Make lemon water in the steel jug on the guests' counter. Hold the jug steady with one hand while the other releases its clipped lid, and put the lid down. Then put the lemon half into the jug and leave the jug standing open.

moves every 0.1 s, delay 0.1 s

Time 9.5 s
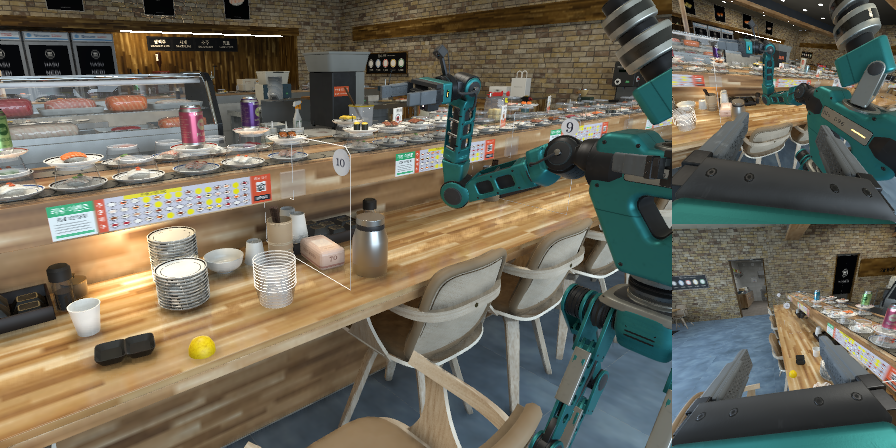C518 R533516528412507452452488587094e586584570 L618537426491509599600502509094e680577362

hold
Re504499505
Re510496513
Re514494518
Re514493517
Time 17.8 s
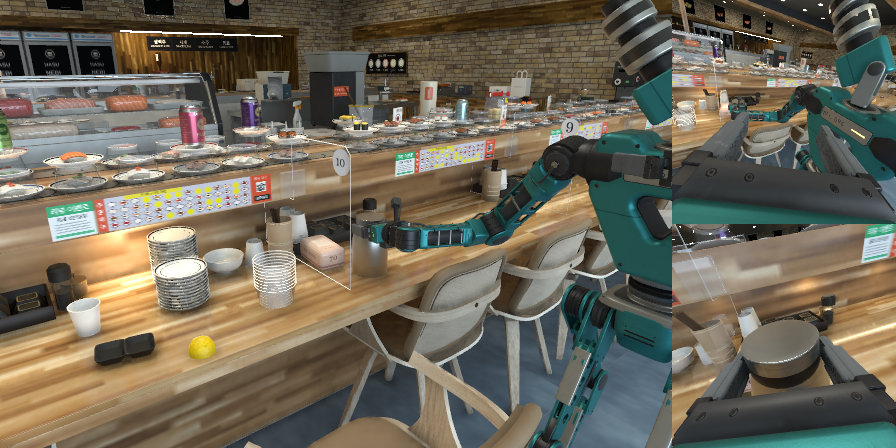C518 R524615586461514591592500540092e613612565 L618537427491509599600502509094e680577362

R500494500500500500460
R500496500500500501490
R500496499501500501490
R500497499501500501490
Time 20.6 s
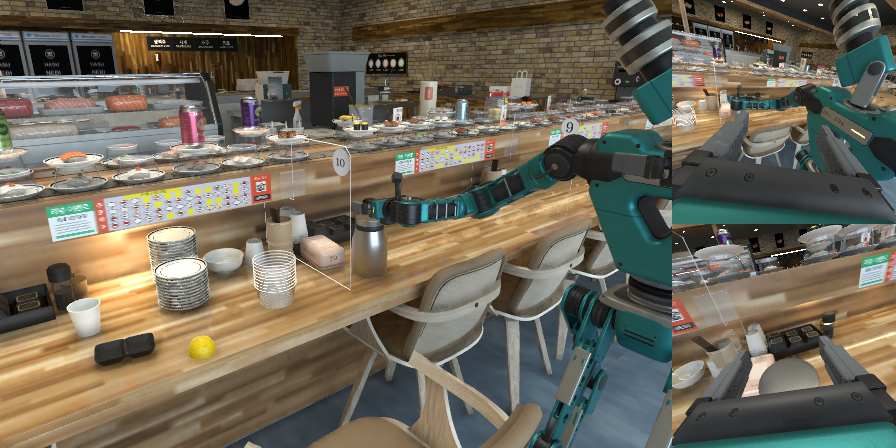C518 R524598586460513591592500540094e606596577 L618537426491509599600502509094e680577362

R500500500e487464514
Re487465510
Re487465507
Re486463505
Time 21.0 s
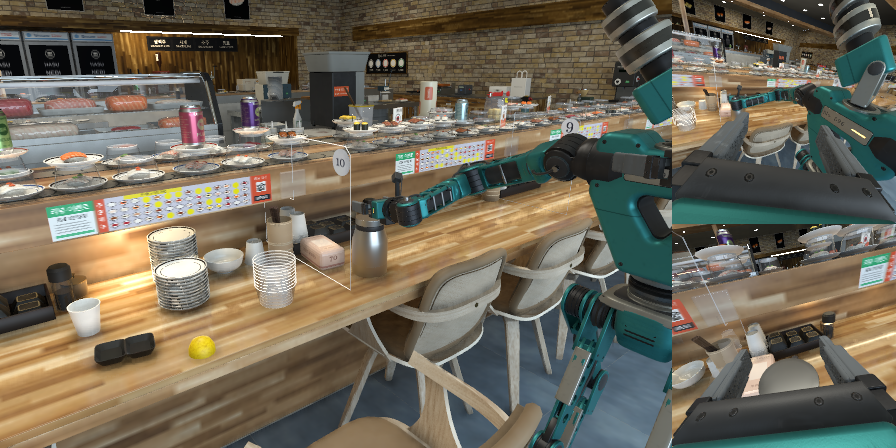C518 R524598586460513591592500540094e601580584 L618537426491509599600502509094e680577362

Re486465502
Re487468499
Re488471497
Re490477497
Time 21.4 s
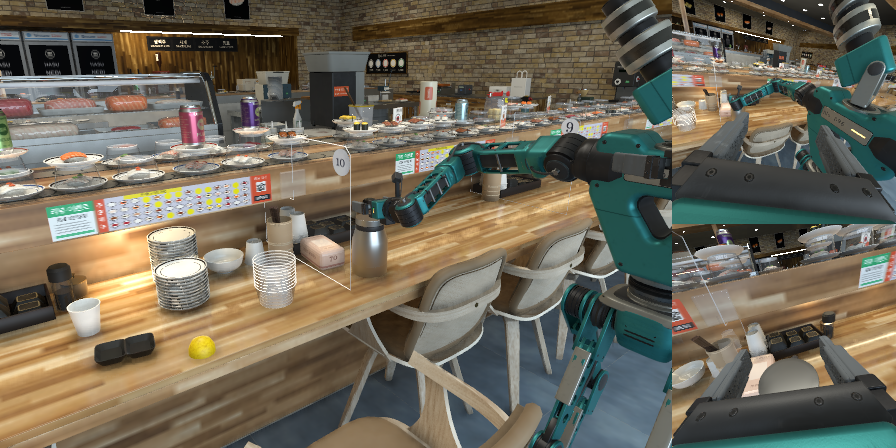C518 R524598586460513591592500540094e595565585 L618537426491509599600502509094e680577362

Re494486498
hold
hold
hold
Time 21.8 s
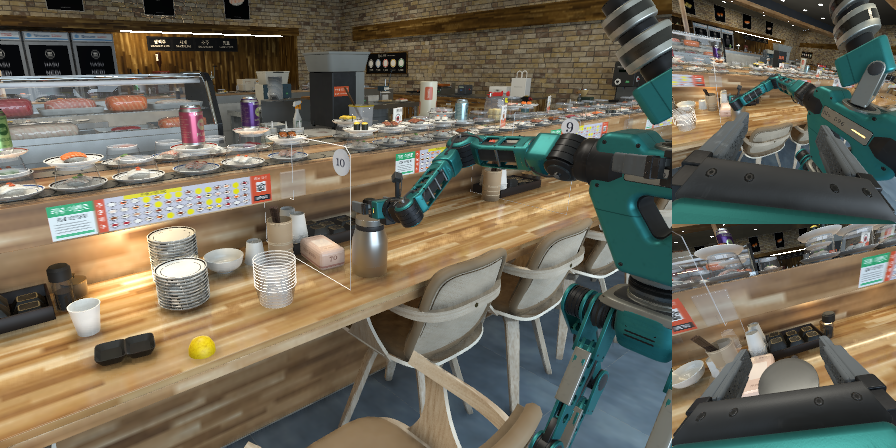C518 R524598586460514591592500540094e592558583 L618537426491509599600502509094e680577362

R499496504493501498460e513514508
R498491508487502495460e522525512
R499489510485502494460
R498489509484502495460
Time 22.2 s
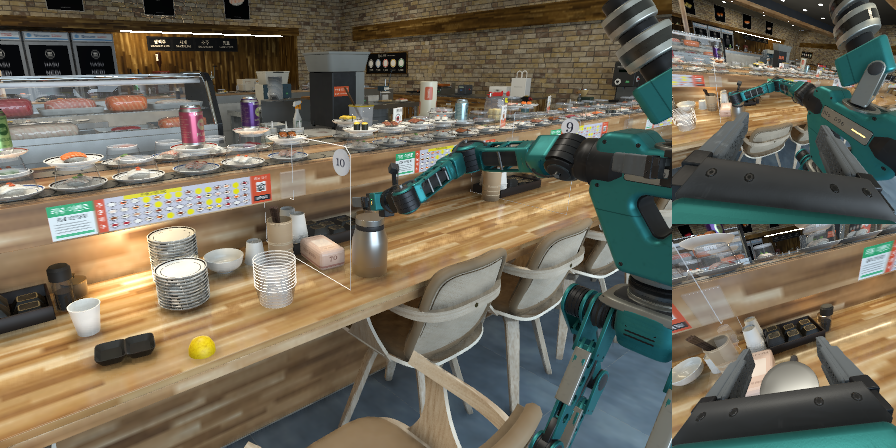C518 R523595588463527589593501538082e597564586 L619537427491509599600503509094e680577362

R498489509484502495465
R498488509484502495500
R498488509484502495500
R498489508484502494500
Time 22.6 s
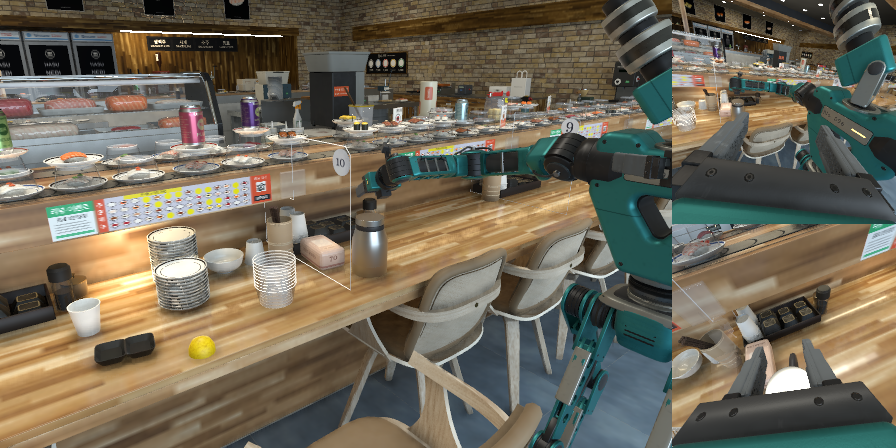C518 R523590592469552580594503535046e601570588 L618537426491509599600502509094e681577362

R498488508484502494500
R498487508484502495500
R498488507484502495500
R498488507485502494500
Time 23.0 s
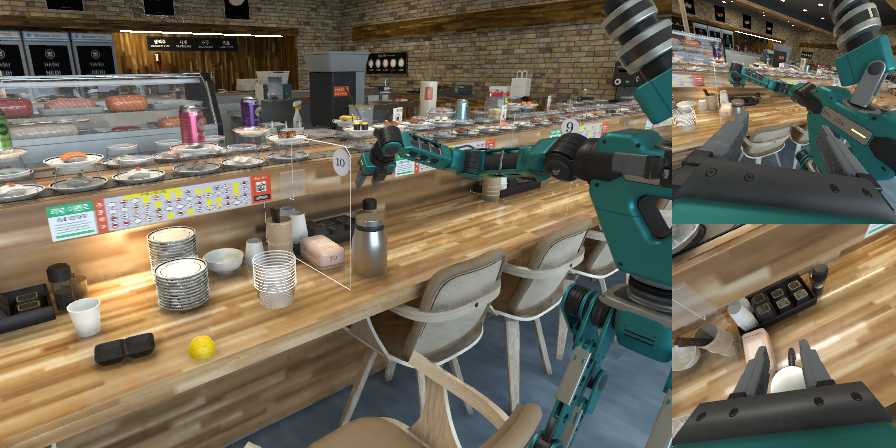C518 R522585596476573565595503531043e600570586 L618537426491509599600502509094e681577362

R499487507485502494500
R499487507484502495500
R498487507484502495500
R498487506484502494500
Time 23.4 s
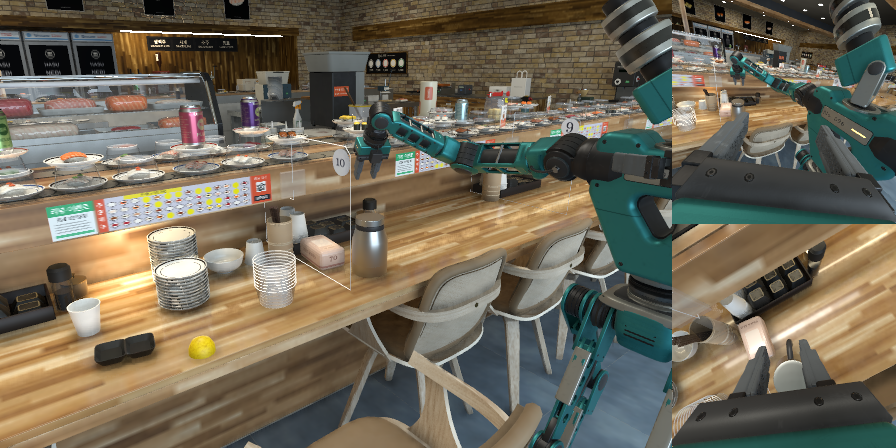C518 R521579599485588545596502528043e595564585 L618537426491509599600502509094e681577362

R499486506484502494500
R499486506484502495500
R499487506486502495500
R499489505488501496500
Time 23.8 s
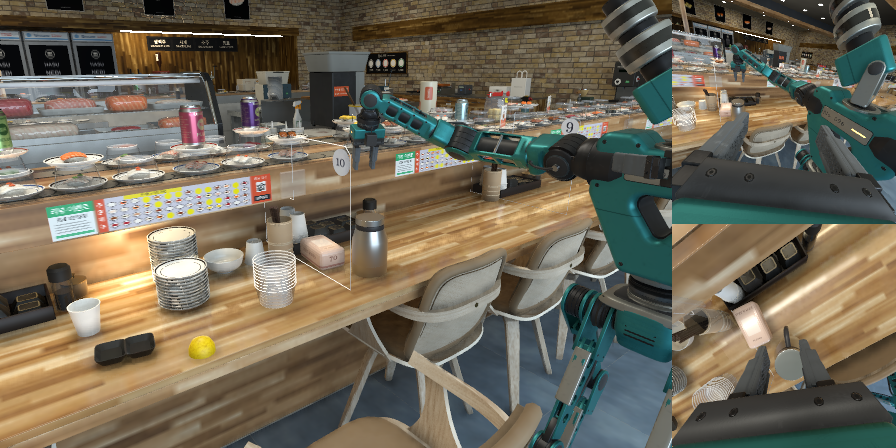C518 R521573601494597522597501524043e591553583 L618537427491509599600502509094e681577362

R499493503493501498500
hold
hold
hold
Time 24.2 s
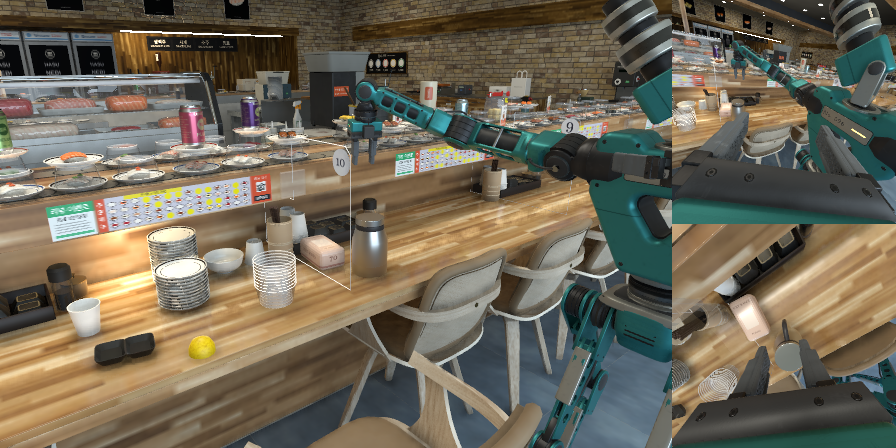C518 R520571603497599513597500523043e588545580 L618537426491509599600502509094e681577362

R500501500 L500502500
R500506500e500508500 L500506500e500507500
R500514500e499515500 L500513500e500514500
R500520500e500520500 L500519500e500519500
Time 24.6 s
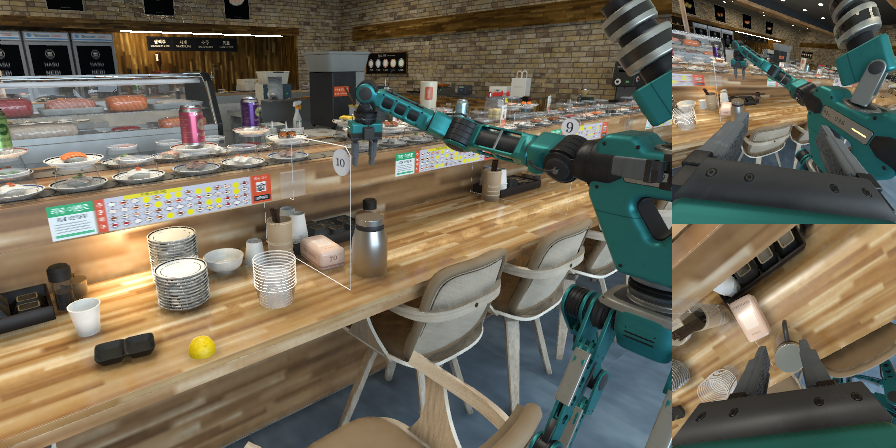C518 R520573603497599514597500523043e588546580 L619539426491509599600502509094e681578362

R500524500e501523501 L500524500e502522500
R500524500e501523501 L500524500e502522500
R500521500e500520500 L500521500e500520500
R500521500e500521500 L500521500e500521500
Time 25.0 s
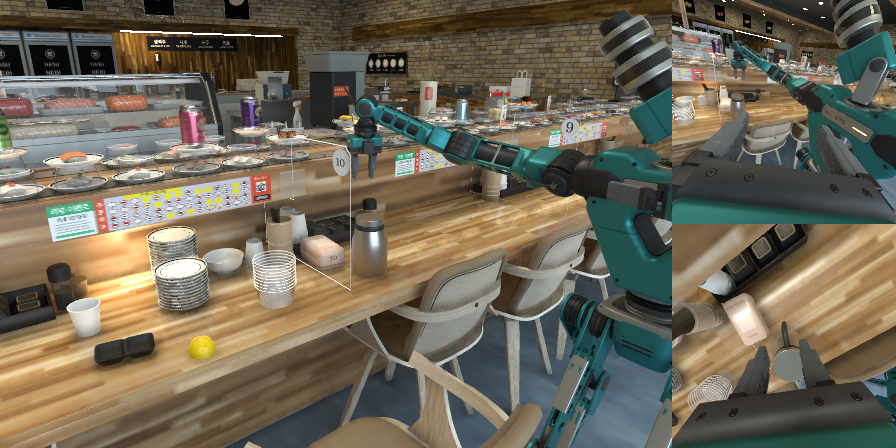C518 R520583603497599514597500523043e588556581 L618549427491509599600502509094e681587362

R500520500e500521500 L500520500e500521500
R500520500e500520500 L500519500e500520500
R500519500e500519500 L500519500e500519500
R500518500e500518500 L500518500e500518500
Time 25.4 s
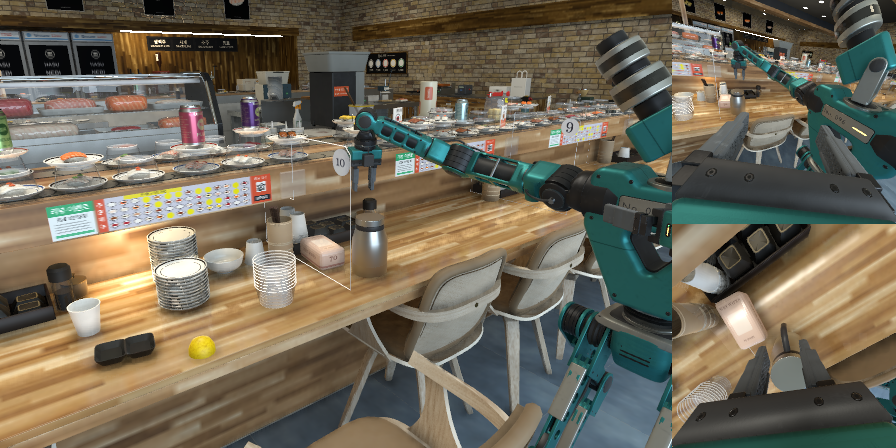C518 R520592603497599514597500523043e588565581 L618558426491509599600502509094e681597362

R500518500e500518500 L500518500e500518500
R500518500e500519500 L500519500e500519500
R500518500e500519500 L500518500e500519500
R500515500e500516499 L500515500e499517500
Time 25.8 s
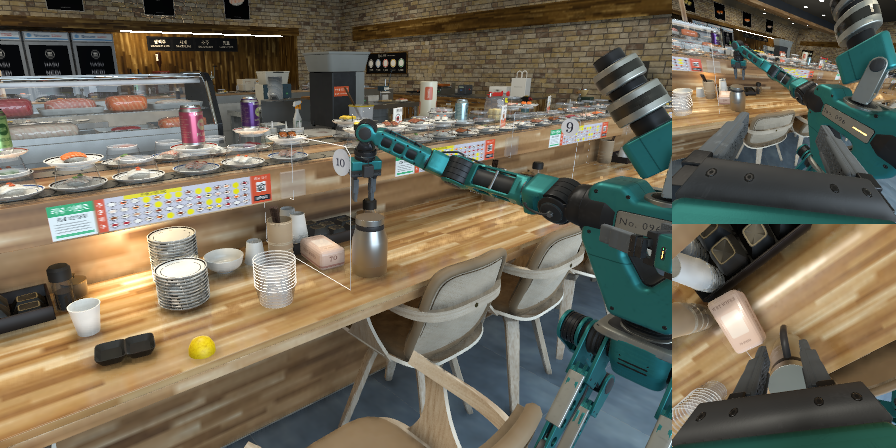C518 R520600603497599513597500523043e588574581 L618567426491509599600502509094e681605362

R500510500e499512499 L500510500e498513499
hold
hold
hold
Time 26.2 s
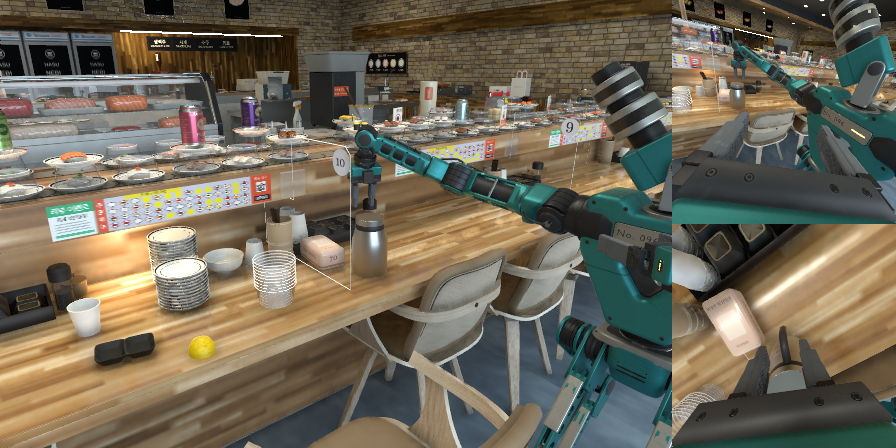C518 R520604603497599514597500523043e588579580 L618570426491509599600503509094e680610362

hold
hold
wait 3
Re503495501
hold
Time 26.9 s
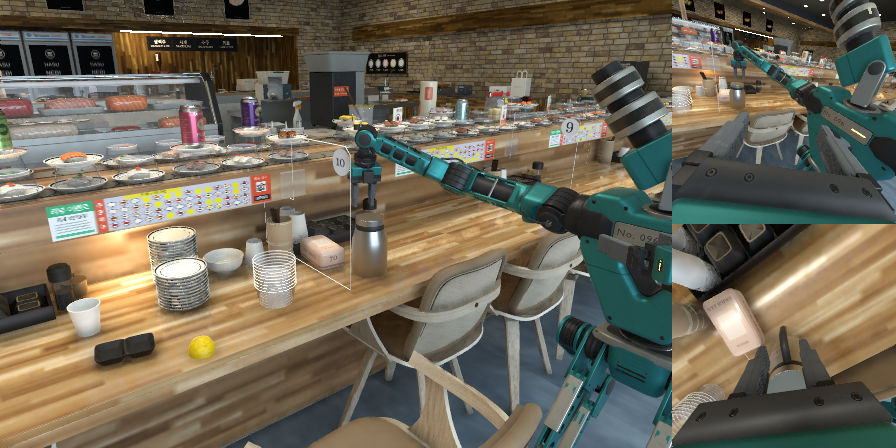C518 R520604602497599514597500523043e588579580 L618570426491509599600502509094e681610362

Re503495501
Re502493501
Re505491502
hold
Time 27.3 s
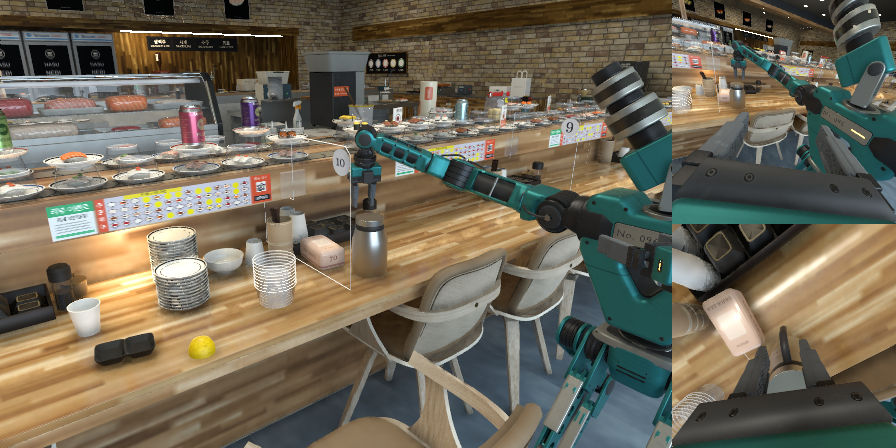C518 R520604603497599514597500523043e589576581 L618570426491509599600502509094e680610362

Re504492501
Re503489500
Re504487500
Re505485499
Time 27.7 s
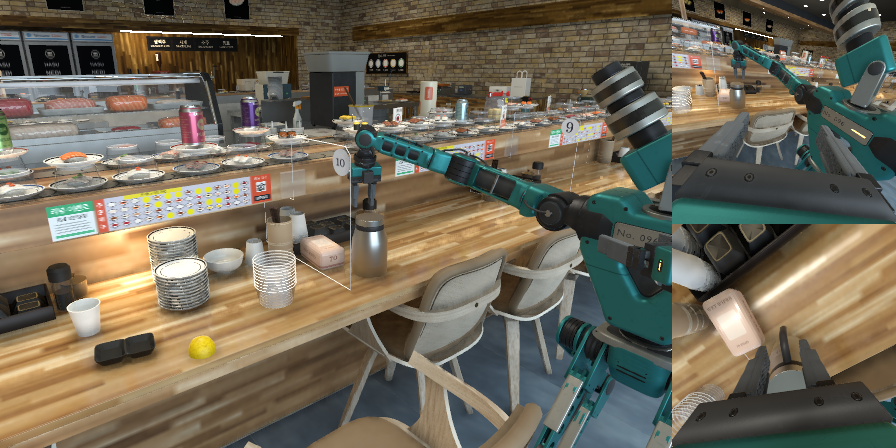C518 R520604602497599514597500523043e591572581 L618570426491509599600502509094e680610362

Re504486499
Re503486498
hold
hold
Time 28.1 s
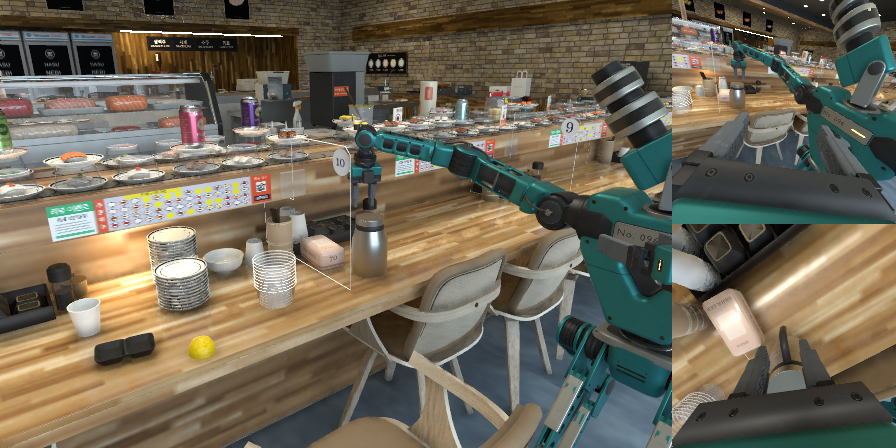C518 R520604603497599514597500523043e593565581 L618570426491509599600502509094e680610362

hold
R500511499
R500521498
R499525498500499500500
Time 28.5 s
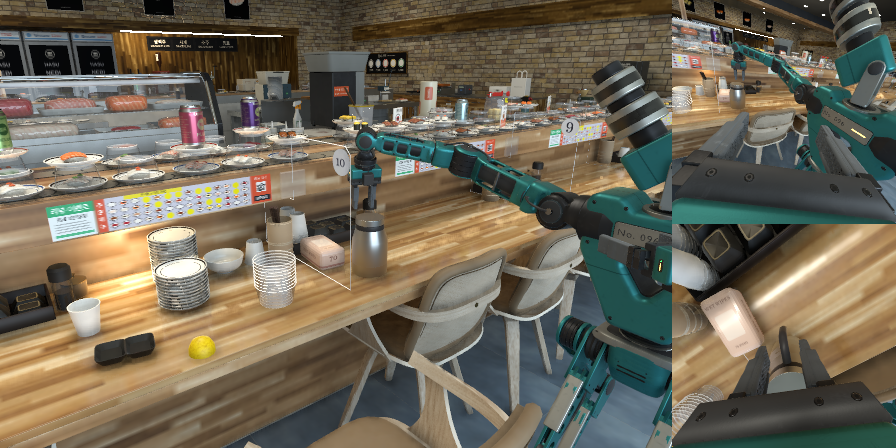C518 R520607602497599513597500523043e593566581 L619570426491509599600502509094e680610362

R500524498e504511506
R500521499e503507504
R500518499e501503502
R500515500
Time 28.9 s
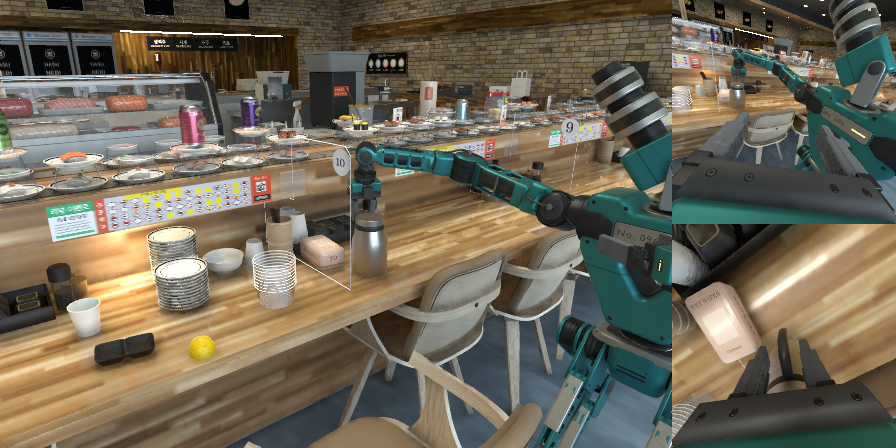C518 R520617602497599514597500524043e594571584 L618570426491509599600502509094e680610362

R500513500
R500508500
hold
hold
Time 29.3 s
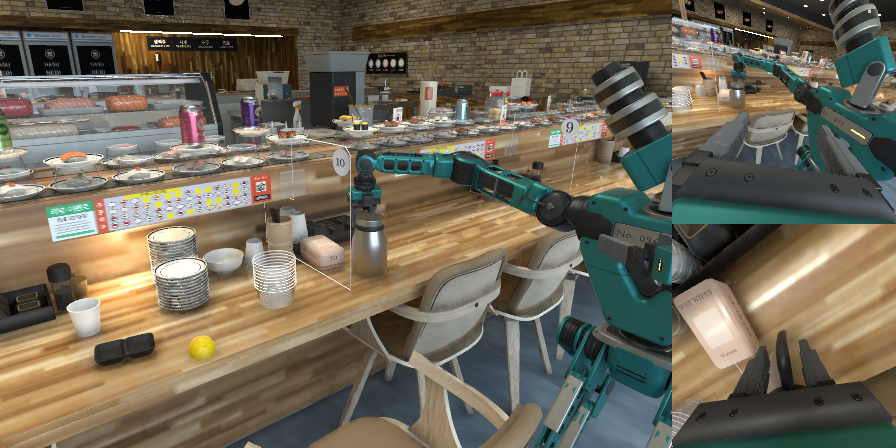C518 R520622602497599514597500524043e595572584 L618570426491509599600502509094e680610362

R500500500500500500460
R500500500500500500460
R500500500500500500460
hold
R500500500500500500466
hold
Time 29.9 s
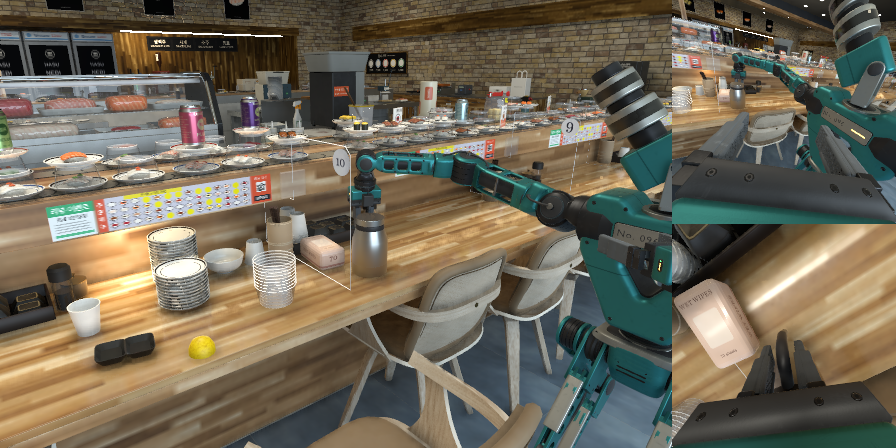C518 R520621602497599514597500524025e595572584 L618570426491509599600502509094e680610362

hold
hold
hold
Le506489495
Le513479490
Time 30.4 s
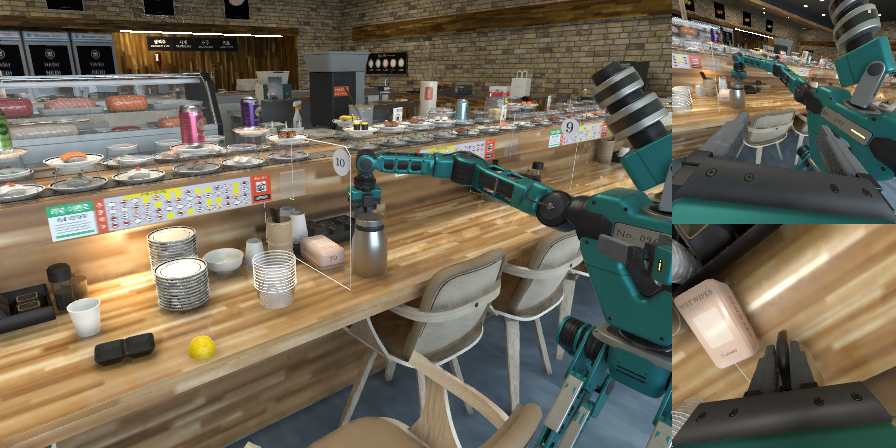C518 R520621602497599514597500524020e595572584 L618570426491509599600502509094e680610362

Le514476490
Le514475491
Le511476493
Le512477494
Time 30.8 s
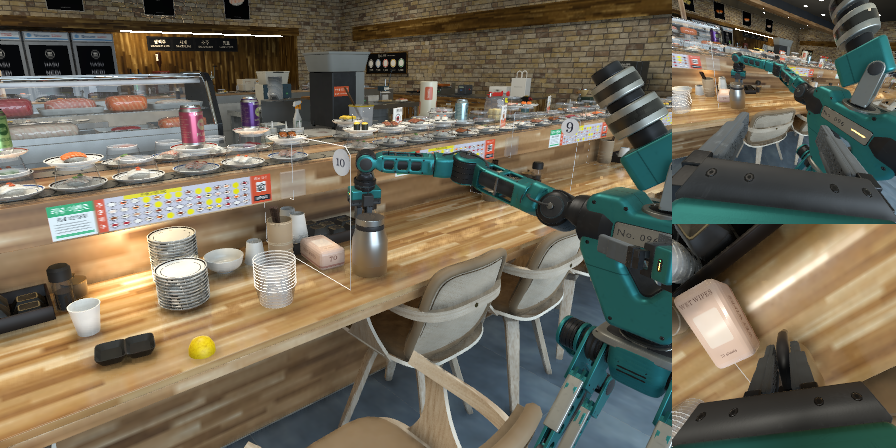C518 R520621602497599514597500524020e595572584 L618570427491509599600502509094e686600358

Le511476495
Le508478497
Le508478497
L500500501500500500460e508478499
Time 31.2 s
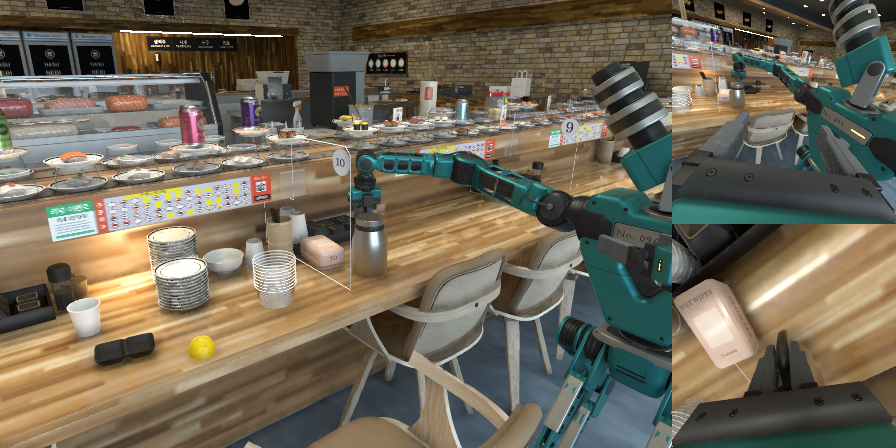C518 R520621602497599514597500524020e595572584 L618570426491509599600502509094e690591356

R504500499500505500500 L497504506500499500460
R509500497500512500500 L493508513500497500460
R511500496500516500500 L490513517500496500467
R512500495500518500500 L488514519500495500500
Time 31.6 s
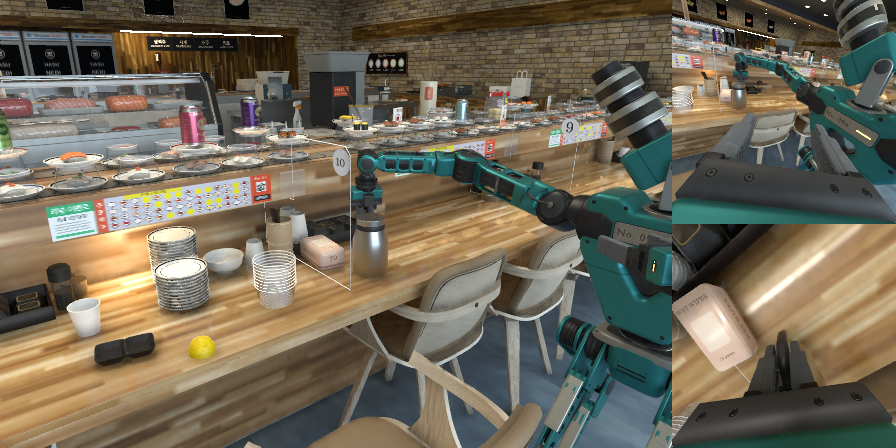C518 R522621601498599514599500515020e597570585 L617572429489509599599502511074e691586356

R513500494500518500500 L487516523500494499500
R514500494500518500500 L486517526500494500500
R513500494499518499500 L485518526500494500500
R513500493499518499500 L485518526500494500500
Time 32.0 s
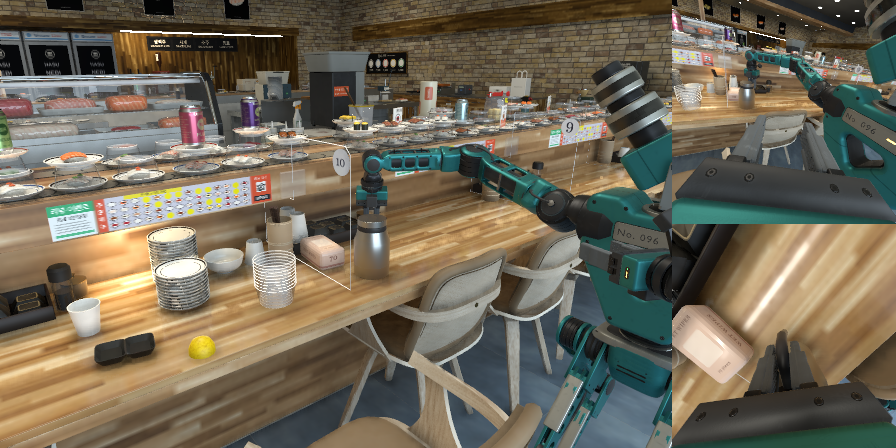C518 R528621599501599514599501488020e601566586 L611579440481509598598502519050e688588356

R513500491500518500500 L485518526500494500500
R512500490500518500500 L486518526500493499500
R512500490500518500500 L485518525500493499500e485501504
R512500490500518500500 L485518525500494500500e483501505
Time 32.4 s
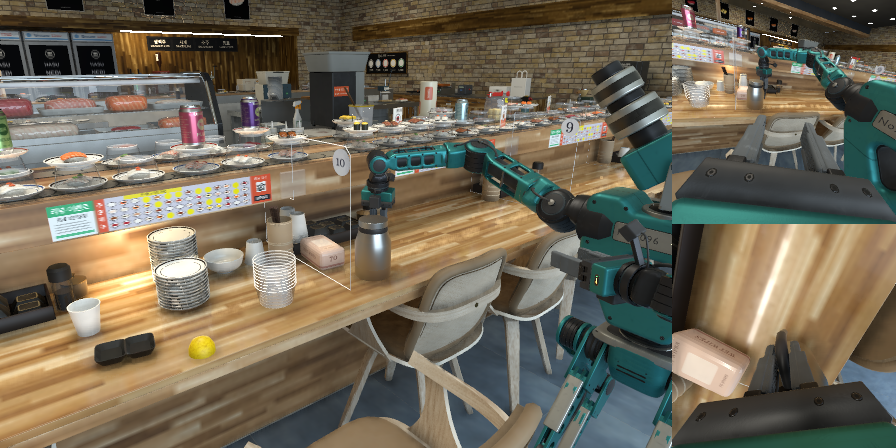C518 R533621595505599513592500461020e604563587 L605587451472509596596502528050e681591358

R511500489500518499500 L485517526500494500500
R510500488499518499500 L485518526500493500500
R510500487499518500500 L485519526500493500500
R510500486500518500500 L486518526500494500500
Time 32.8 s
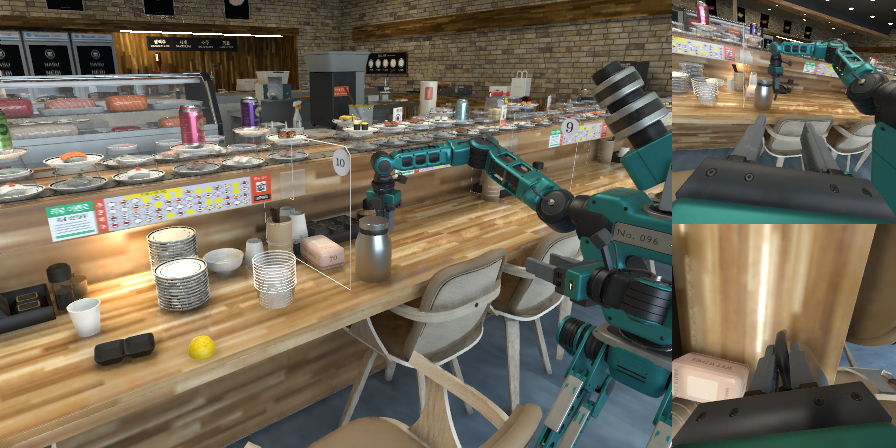C518 R538621590509599511578500437020e607560587 L598595463463509592593501537050e672592361

R509500485500518500500 L485518525500494499500
R508500485500518500500 L485518525500494499500
R508500485499518500500 L485517525500493500500
R508500484499517500500 L485518525500493500500
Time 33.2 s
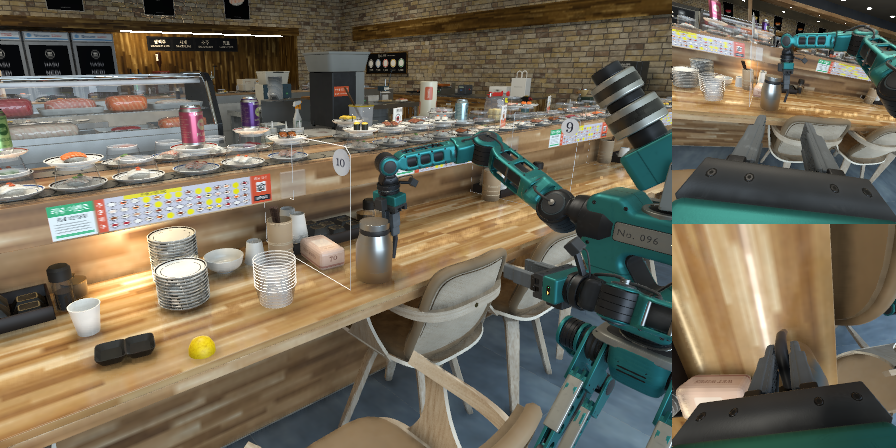C518 R542621584511599508557501418020e609557587 L592603475455509589589501545050e661594367

R507500483500518499500e501493497 L485518525500494500500
R506501481500518499500 L485518526500494500500
R506501481499518500500 L485517526500494500500e477510524
R506501481499517500500 L485517526500494499500e479511524
